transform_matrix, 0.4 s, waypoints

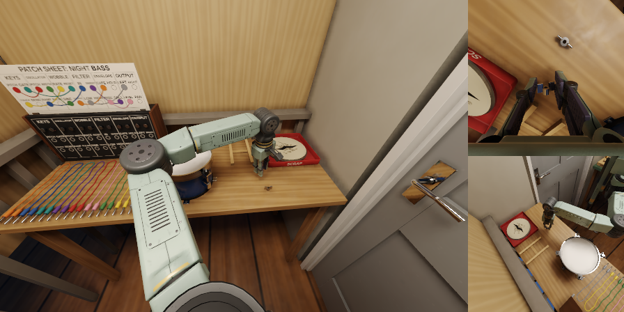R 684 -279 59, 9 -11 -99, -40 91 -14, 32. Head -16 39. Camera 238 -24 533, 75 -21 -63, -28 -96 0
matrix: -0.912 -0.400 0.091 0.684 -0.409 0.906 -0.112 -0.279 -0.038 -0.140 -0.990 0.059; gripper: 0.032
head: -0.280 0.680

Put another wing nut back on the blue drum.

matrix: -0.498 -0.805 0.322 0.691 -0.841 0.358 -0.406 -0.262 0.211 -0.473 -0.855 0.066; gripper: 0.027
